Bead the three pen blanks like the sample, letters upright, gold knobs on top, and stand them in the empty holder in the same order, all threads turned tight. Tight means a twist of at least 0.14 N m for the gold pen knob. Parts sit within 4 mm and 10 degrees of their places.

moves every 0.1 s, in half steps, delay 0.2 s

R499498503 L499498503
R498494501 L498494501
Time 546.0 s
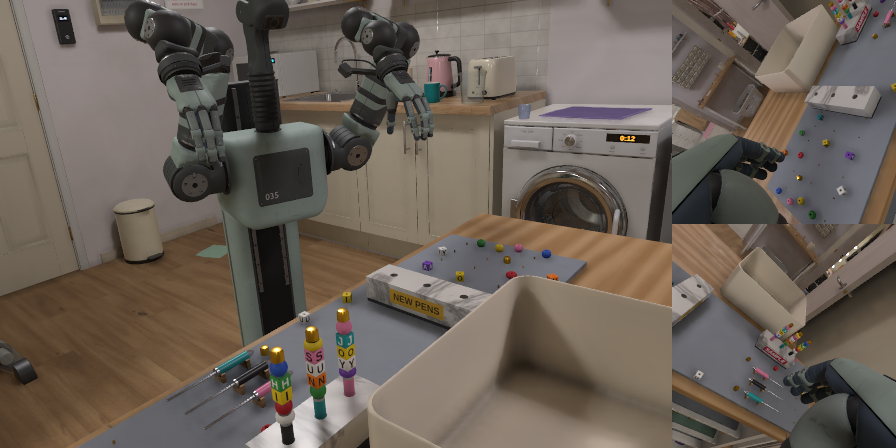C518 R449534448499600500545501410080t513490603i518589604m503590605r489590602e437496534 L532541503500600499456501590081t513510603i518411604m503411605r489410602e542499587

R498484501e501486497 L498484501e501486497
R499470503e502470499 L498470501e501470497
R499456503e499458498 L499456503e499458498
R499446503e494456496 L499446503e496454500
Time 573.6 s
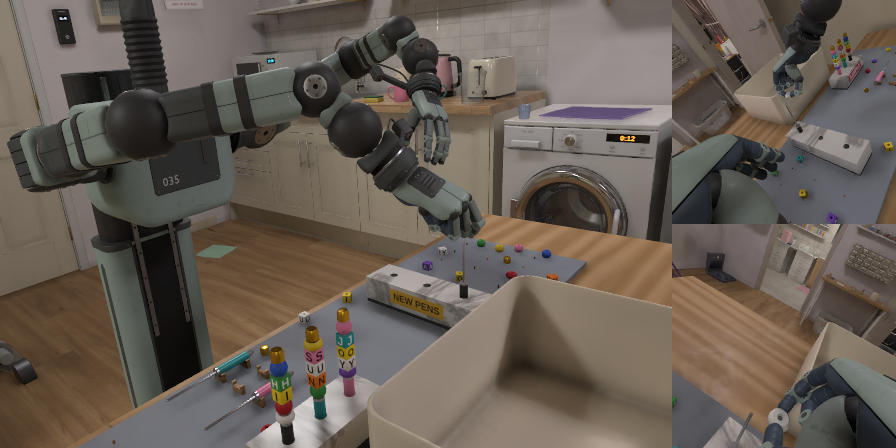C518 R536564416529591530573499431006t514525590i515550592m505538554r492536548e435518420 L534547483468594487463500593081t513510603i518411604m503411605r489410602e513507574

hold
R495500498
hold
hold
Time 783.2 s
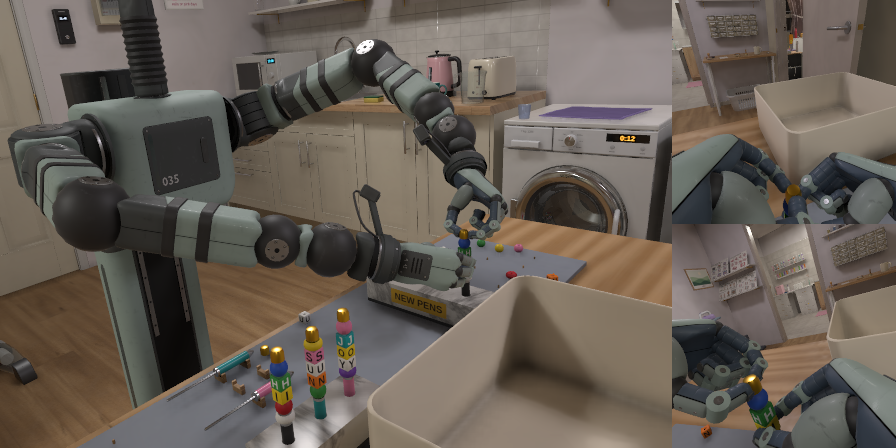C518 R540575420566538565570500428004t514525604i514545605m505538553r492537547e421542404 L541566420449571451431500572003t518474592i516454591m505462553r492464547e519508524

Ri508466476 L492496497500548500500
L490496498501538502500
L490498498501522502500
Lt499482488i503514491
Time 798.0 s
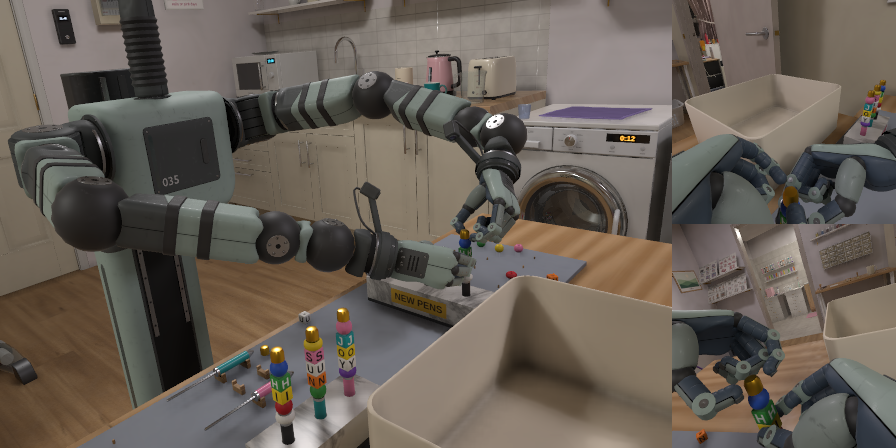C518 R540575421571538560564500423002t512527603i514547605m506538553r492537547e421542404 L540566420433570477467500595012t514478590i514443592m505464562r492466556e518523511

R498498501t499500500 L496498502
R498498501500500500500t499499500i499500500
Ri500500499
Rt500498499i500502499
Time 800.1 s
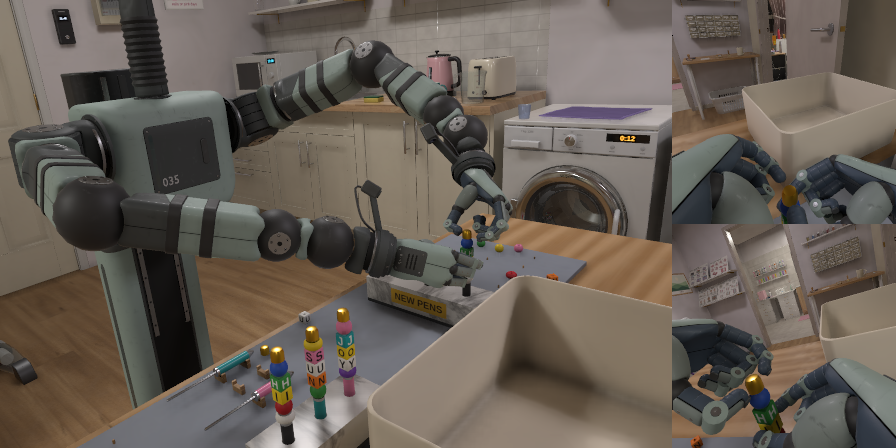C518 R540575421573538557561500421010t513524605i513557605m506537562r492534556e421542404 L541566420450570449428499570015t514480590i514441592m505464562r492466556e518509521

Rt500505499i500496500 L493500503501414497500t500500501i500501500e467468449
R497500499500494500500t500500499i500496500 L492498502501426497500t500498500i500502500
R499500498500484500500t500501499i500499500 L494498501501442497500t501495498i501505498m500500498r500500498
R501498497500482500500t500508498i501494498r500500499 L495498498499464498500t500500499i500501500m500500499r500500499
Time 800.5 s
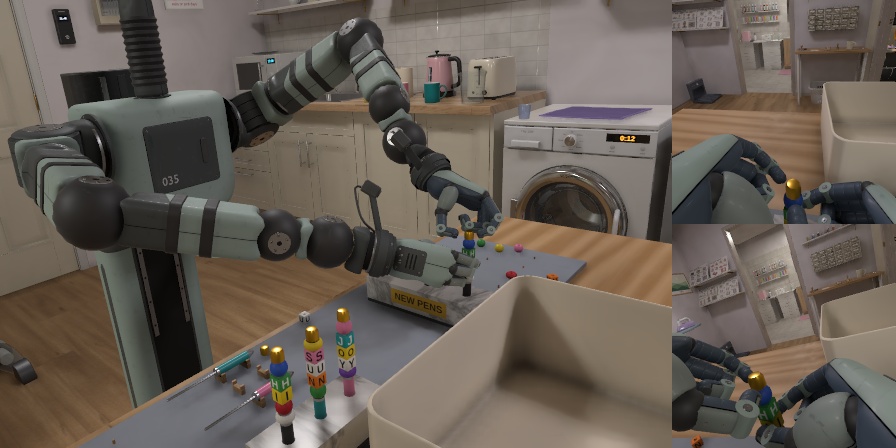C518 R540575421573538557562500421004t513528605i513553605m506537562r492534556e421542404 L542566421489570430401500515014t514479591i514442591m505464562r492466556e513498519

R500498500500482500500t501515496i502489496m500500497r500500497 L497500499500484500500t500500501m500500501r500500501
R499498503500488500500t501519493i502485494 Lt500502501r500500501
R499498503 Lm500500501
Rt501517494m500500497r500500498
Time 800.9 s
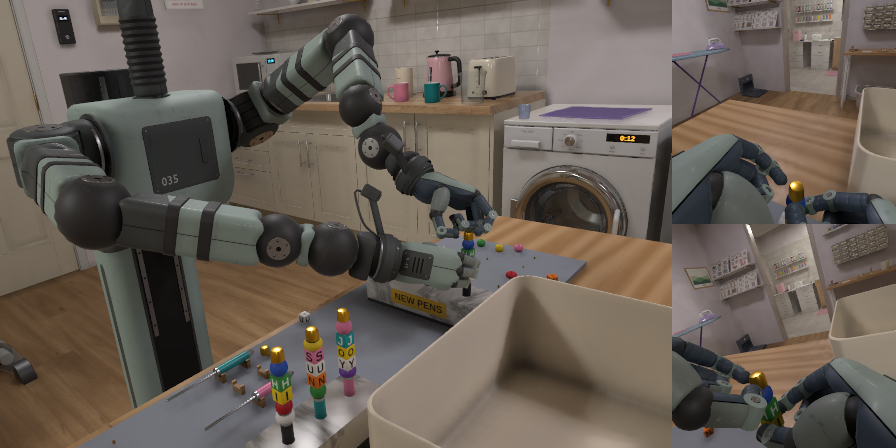C518 R540576421565537566571500430002t513529604i513551605m506537561r492534554e422541405 L542566421505570429400500493011t514478590i515444591m505464562r492466555e507497510

Ri503485494r500500498 L497498499
Rm500500497r500500498
Rt502518493i503484494r500500498
Rt503529486i505474487m500500498r500500498 L499498498
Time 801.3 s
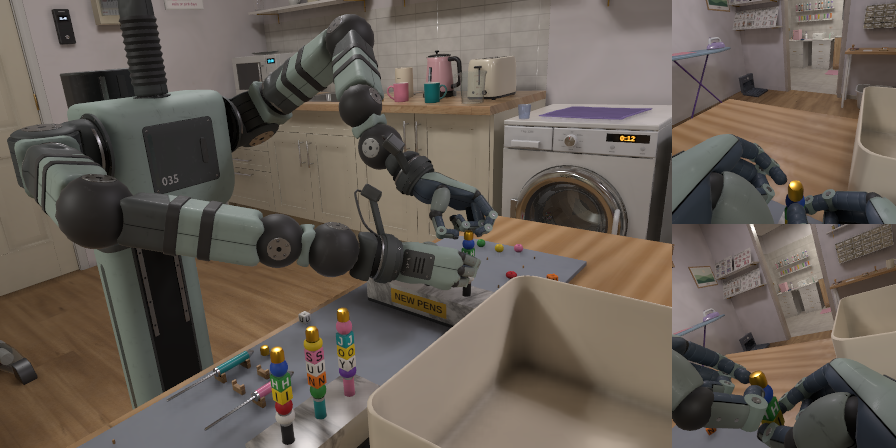C518 R540575421565538566572500430001t513530604i513551605m506537557r492534551e422541405 L542566420505571429400500493012t514478590i514444591m505464562r492466556e507497510

Rt505538476i507465477m500500498 L503498492t500499500i500501500
Rm500500498r500501498 Lt500496500i500504500
Ri508464477m500500498 Lt500495500i500505500
Ri508464476m500501498 L498498501i500505500
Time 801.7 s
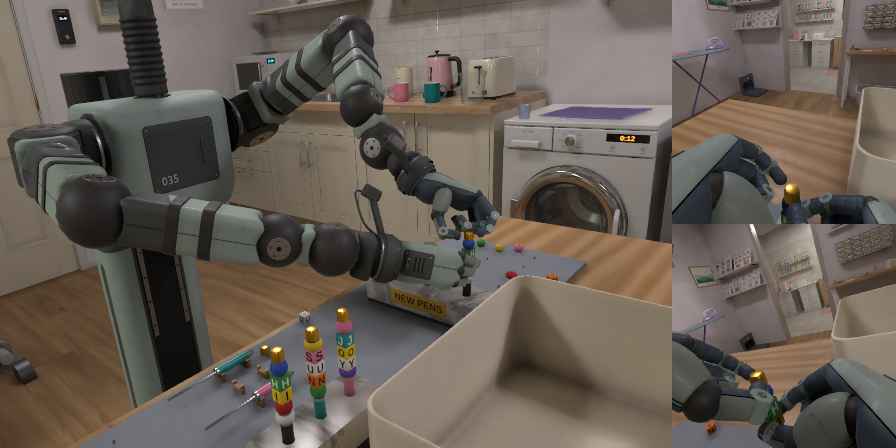C518 R540576421565538566572501430000t513531604i513551605m506537555r492534549e422541405 L542566419505571429400500493012t514478590i514444592m505464562r492466556e507497509

Rr500501499 Lt500497500i500505500
Li501505500
Lt500502500i501505500
Lt500501499i500501499
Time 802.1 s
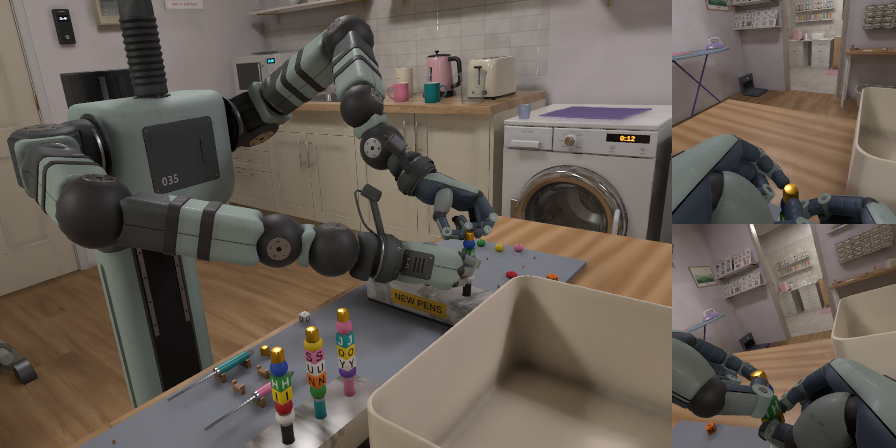C518 R540576421565538566572501430000t513532604i513551605m506538553r492535548e422541405 L542566419505571429400500493004t514473591i515450592m505464562r492466556e507497509

Lt501491495i502509494m500500498r500500498
Lt502481490i503516488m500500497
Lt503478487i504520485r500500497
Lm500500497
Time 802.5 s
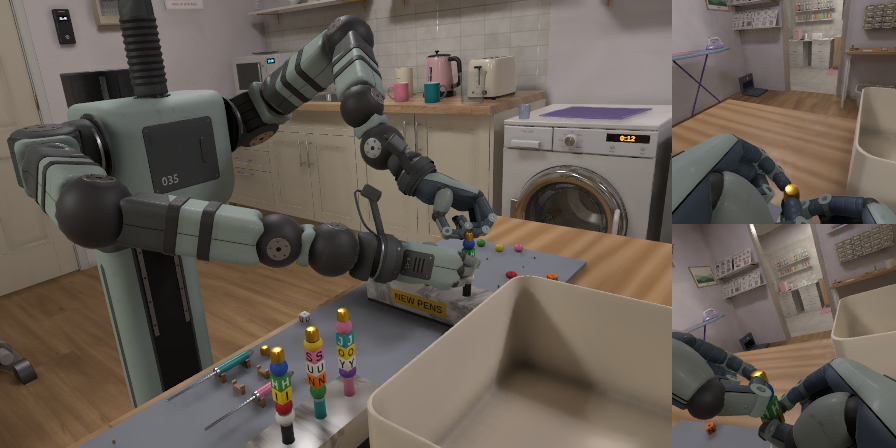C518 R540576421565538566572501430001t513532604i513551605m506538553r492536547e422541405 L542566419505571429400500493003t515473590i516452591m505464561r492466555e507497509

Lt503477485i504522483m500500497r500500498
Lr500500498
Li505522482m500500497r500500498
L500500500500510500500r500500498
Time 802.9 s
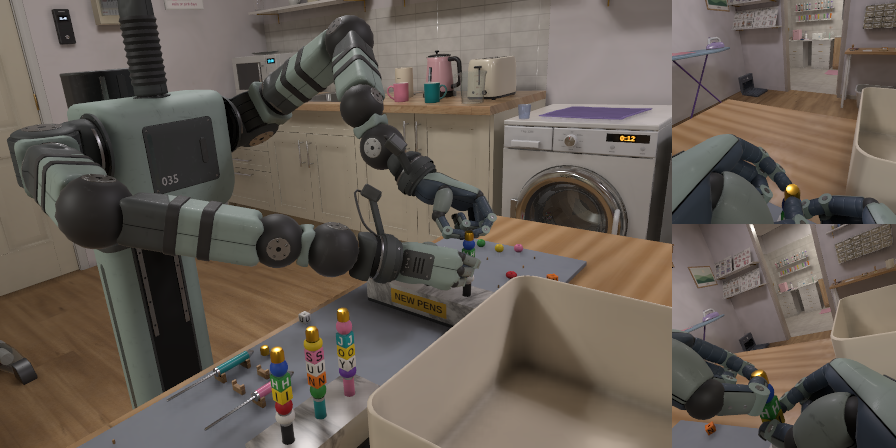C518 R540575421565538566571501430000t513532604i513551605m506538553r492536547e422541405 L542566419505571429400500493002t514473591i516452592m505464558r492466552e507497509

L500500500500526500500
L502502499500540500500m500500498r500500498
L501502497500550500500
L500500496498556501500
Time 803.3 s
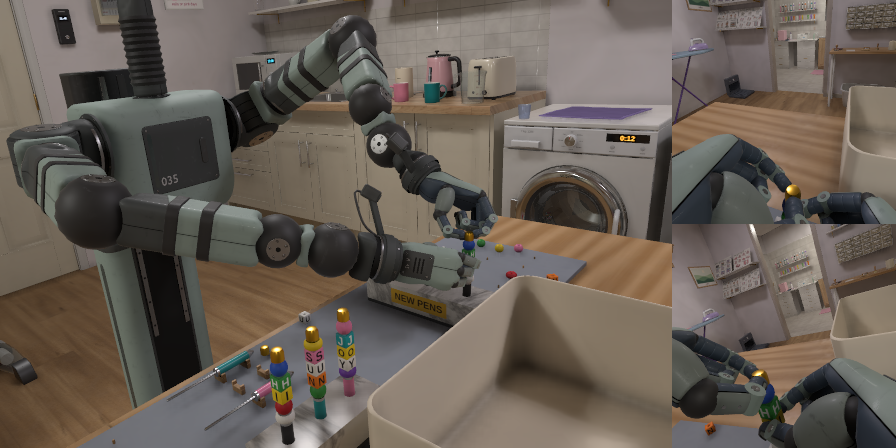C518 R540576421565537566571501430000t513532604i513551605m506538553r492536547e422541405 L542566419496571429400500505002t515473591i515453592m505464555r492466550e509497512

L499500494498558501500t502476482i505521484m500499499r500499499
R502498504 L498498492498558501500
L496498491498558501500
R502498504 L493496490497558499500
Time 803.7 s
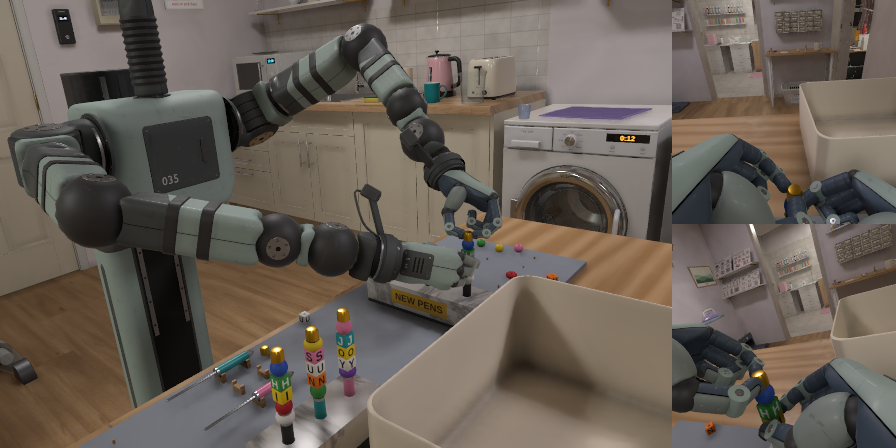C518 R540575421565538566571500430001t513531604i513551605m506538553r492536547e422541405 L542566419469571436410500543002t517473592i516454591m506463554r492466548e515501521

L491496491499558498500t500475481i504519486r500499499
L491496491500558500500
L489496492498558501500
L488496494498554501500
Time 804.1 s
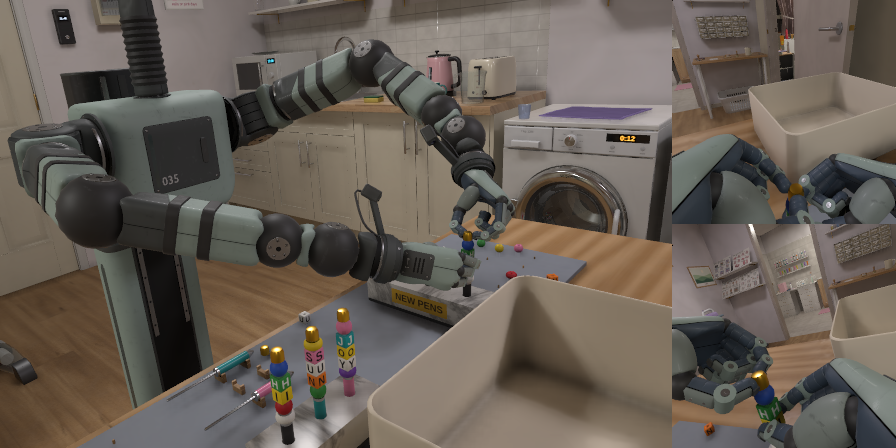C518 R540576421565538566571501430001t514530604i513550604m506538553r492536547e422541405 L542566419447571454434500575003t518474592i516454590m506463553r492465548e518508520

Ri508466478r500501499 L487494495500546500500
L488494497500530500500t498475479i504518487
Lt499475481i504517489
L488494499499506498500t498488493i502508496
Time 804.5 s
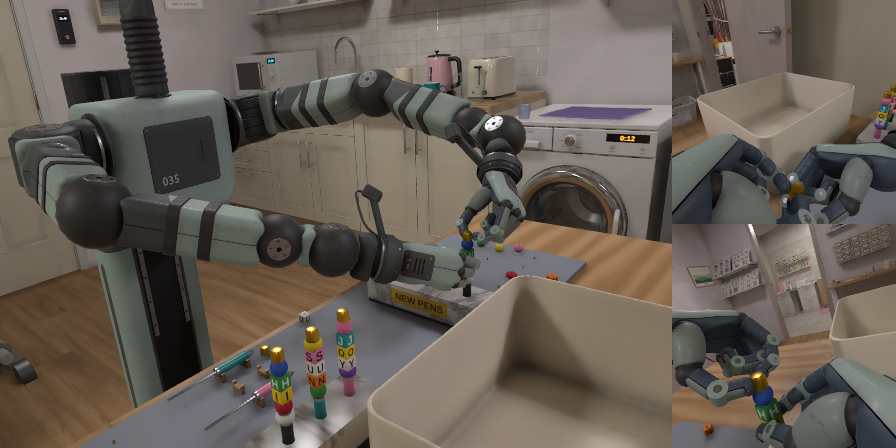C518 R540576421565538566571501430001t514529604i513549604m506538553r492536547e421541405 L542567419434571474464500593003t520474593i516455590m506463553r492464547e518522511

Lt499500500i500500501
R500498504 L491496500500502500500t500501500i500499500
R499498503
Rt505539475 L493498499t502501500i500499500
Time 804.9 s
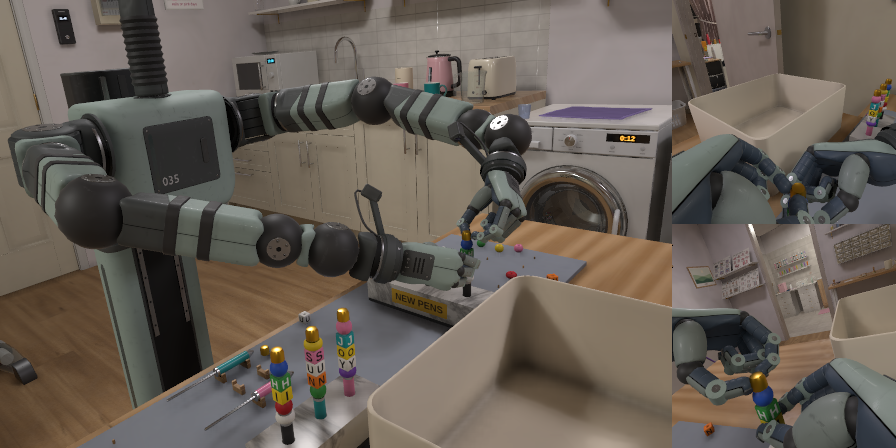C518 R540576421565538566571500430001t514530604i513549604m506538553r492537546e421541405 L542566419434571476467501594003t518474593i516454590m506463553r492464547e517525508

Lt501502500i500498500
L496498502t500505498i499493500m500500502r500501502
Lt497506498i498489500m500500505r500501504
R496498502 Lt496502498i499492501r500501504
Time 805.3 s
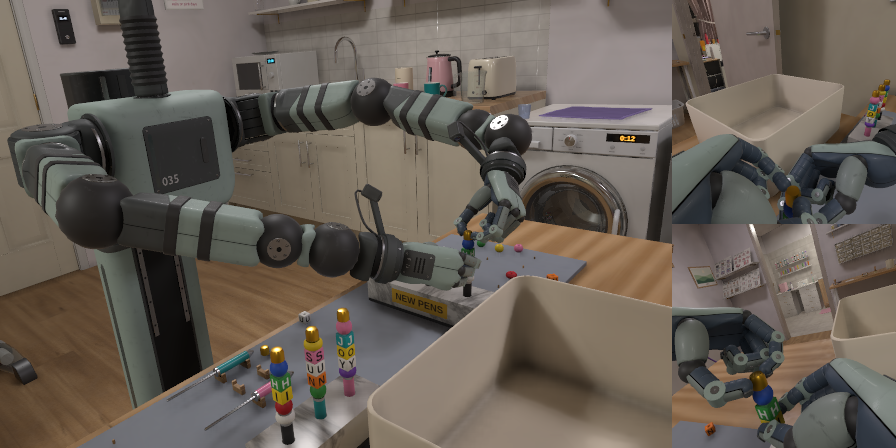C518 R540575421565537566572500430001t514530604i513550604m506538553r492537546e422541405 L542566419433571477468500595007t520477593i516452590m506463553r492464547e517526508

Lt496498499i499497501m500500505r500501505
L495498503500490500500t497500499i500497501m500500504r500501504
L495496503500474500500t498500500m500501504r500501504
L495494504500456500500
